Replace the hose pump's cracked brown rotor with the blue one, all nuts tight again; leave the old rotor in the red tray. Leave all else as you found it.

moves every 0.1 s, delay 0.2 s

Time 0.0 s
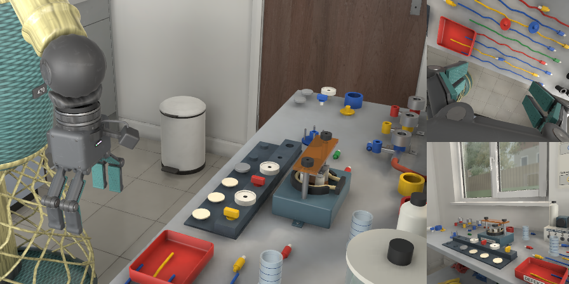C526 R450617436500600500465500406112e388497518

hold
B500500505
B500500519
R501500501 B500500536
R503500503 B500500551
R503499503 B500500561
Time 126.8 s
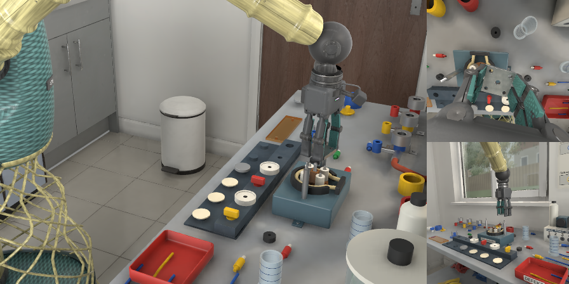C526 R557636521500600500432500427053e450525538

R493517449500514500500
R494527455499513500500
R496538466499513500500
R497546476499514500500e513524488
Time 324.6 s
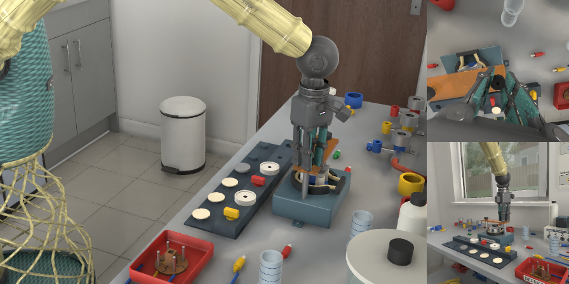C526 R551642526500600501409500458024e450522546

R500499501500555500500
R500499501500555500500
R500499501500555500500
R500499501500555501500
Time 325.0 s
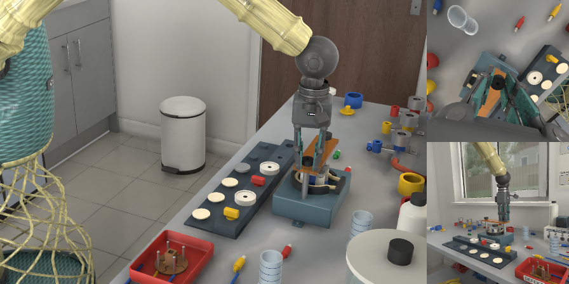C526 R551642526500600501405500530024e453523557

R500499501500554501500e508510530
R500499501500545500500
R500499501500532500500
R500499501500517500500
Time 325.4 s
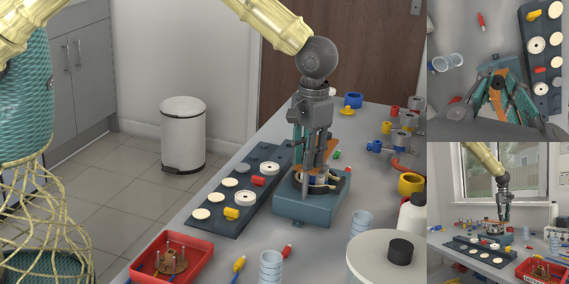C526 R551642526500600500465500594024e457527574

R500499501500506500504
hold
hold
hold
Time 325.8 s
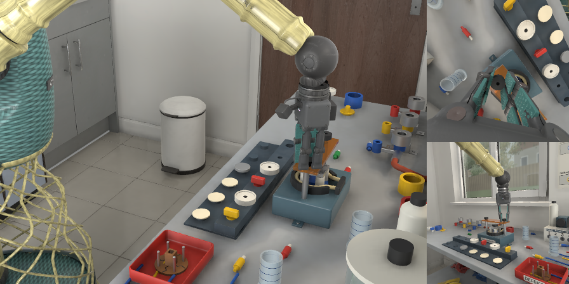C526 R551642526500600500487500599024e457528576

hold
R500499501500487500512
R500499501500473500500
R499499499500460500500
R499500499500449500500
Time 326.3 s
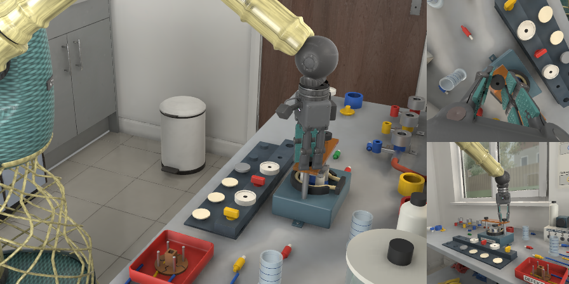C526 R552642526500600500475500597036e457527573

R499500500500445500500
R500499501499444500500
R500499500499445500500
R500500500500445500500
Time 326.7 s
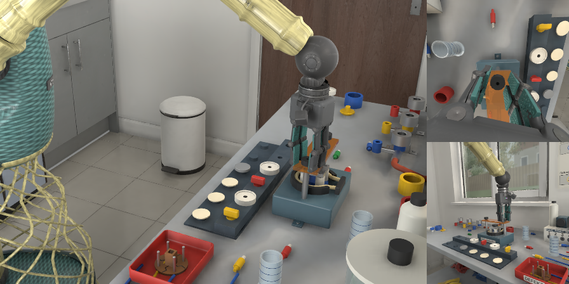C526 R551642526500600500416500554036e453523561

R500500500500444500500e492498460
R500499500500444500500
R500499501500445500500
R500500501500445500500
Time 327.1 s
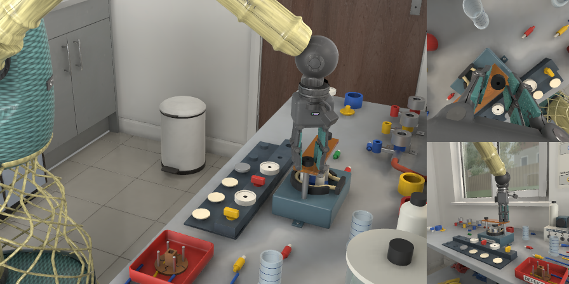C526 R552642526500600500401500484036e451522549

R500500501500445500500
R499500500500445500500e493508464
R499500500499445500500
R500500500499445500500
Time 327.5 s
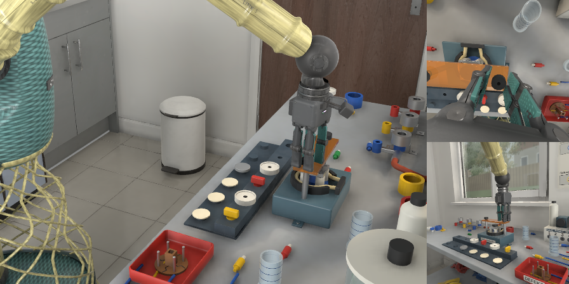C526 R552642526500600500446500416036e448523534

R500500501500445500500
R500500501500444501500e495516466
R500500500500445500500
R500500500500445500500
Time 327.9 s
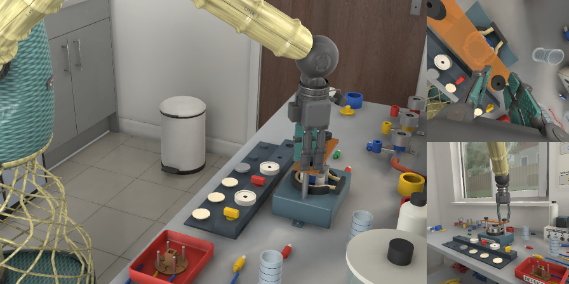C526 R552642526500600500535500406036e445530516

R499500501500445500500
R500499501500444500500
R500500501500444500500e497518476
R500501501500445500500
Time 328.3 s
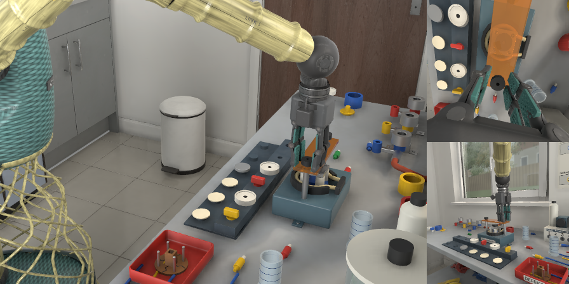C526 R552642527500600500593500464036e443536505

R500500500500445500500
R500500501500445500500
R499500501500444500500e498518482
R500500501500446500500
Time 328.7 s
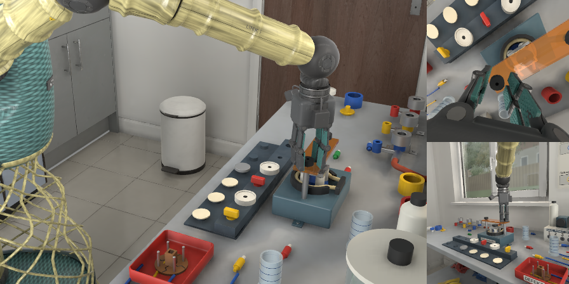C526 R552642526500600500589500545036e443543497

R500500500500455500500
R500499501500470500481
R499499502500495500500
R499500500500519500500e500497502
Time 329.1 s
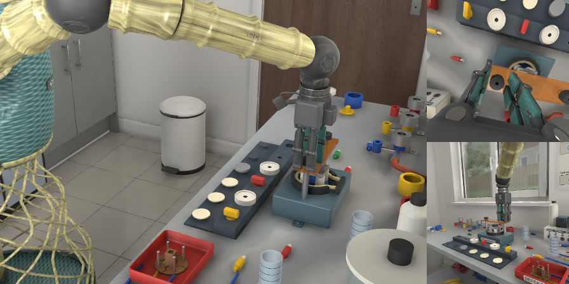C526 R552642526500600500543500590036e442548493

R500500502500538499500
R500500502500550500500
R500500502500556500500e501485515
R500500502500557500504
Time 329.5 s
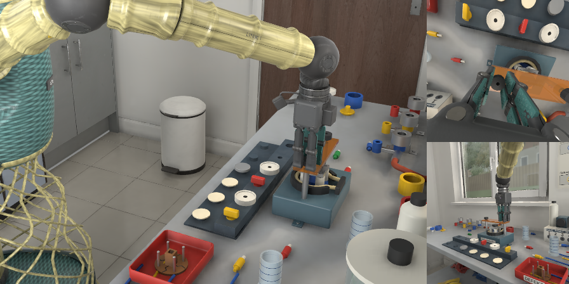C526 R552642526500600500567500574024e442545495

R500499501500556500500
R500499501500556500500
R500499501500556500500e502484520
R500499501500556500500
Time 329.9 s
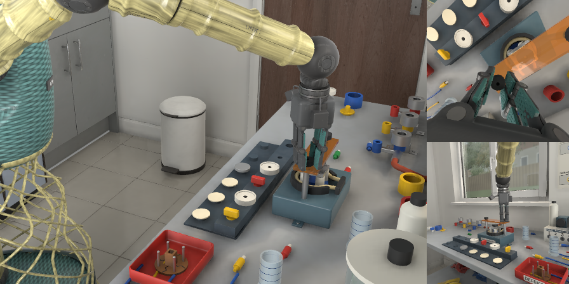C526 R552642526500600500599500511024e443540501

R500499501500556500500
R500499501500555500500
R501499501500555500500
R500499501500556500500e505486528
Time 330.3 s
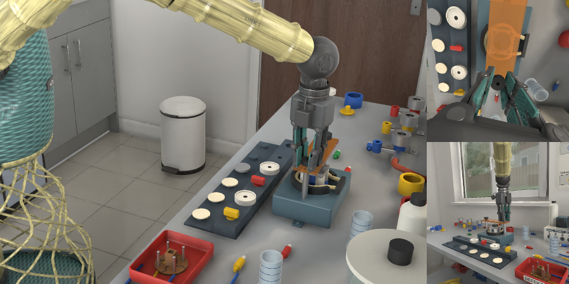C526 R552642526500600500567500426024e444531513

R500499501500556500500
R500499501500556500500
R500499501500555500500
R501499501500555500500
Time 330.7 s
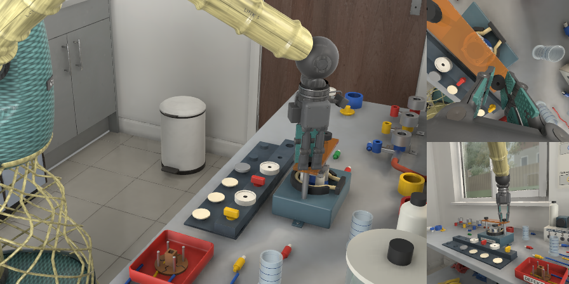C526 R552642526500600500490500401024e447525526

R501499501500555500500e506494532
R500499501500556500500
R500499501500556500500
R500499501500555500500
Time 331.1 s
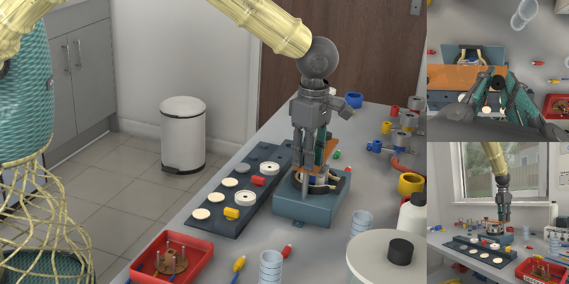C526 R552642526500600500420500441024e449523541

R500499501500555500500
R500499501500555500500
R500499501500556500500
R500499501500556500500e508506533
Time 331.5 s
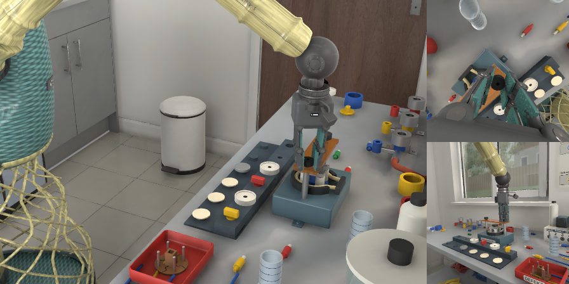C526 R551642526500600500400500509024e452522553

R500499501500555500500
R500499501500553500500
R500499501500545500500
R500499501500533500500
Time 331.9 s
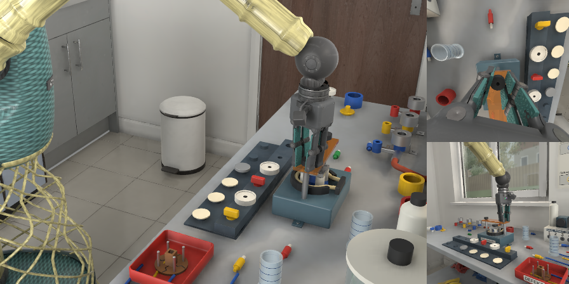C526 R551642526500600500448500586024e456526571

R500499500500518500500
hold
hold
R500499501500487500512
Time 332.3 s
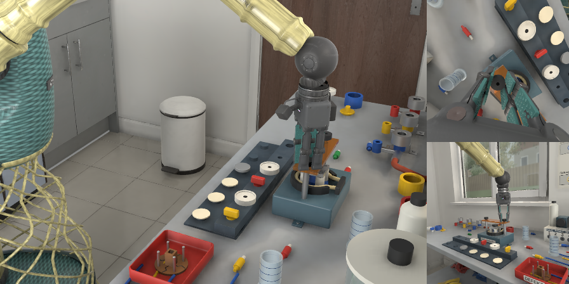C526 R551643526500600500487500599024e457528576

R501499501500473500500
R500499500500460500500
R499500499500449500500
R499500499500445500500
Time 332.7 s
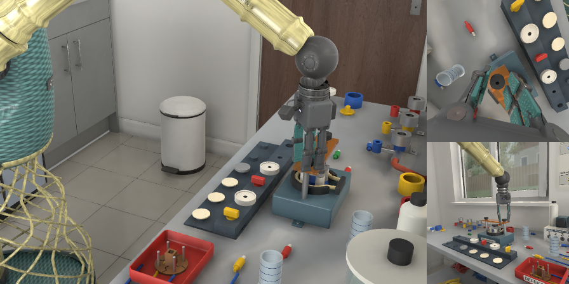C526 R552642526500600500462500592036e456526570

R500500500499445500500e491493464
R500499501499445500500
R500499501500445500500
R500499500500444500500
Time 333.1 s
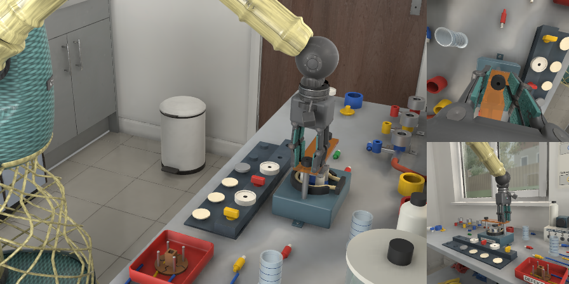C526 R552642526500600500407500535036e452523556

R500500500500444500500
R500500500500445500500
R500500500500445500500e493504463
R499500500499445500500
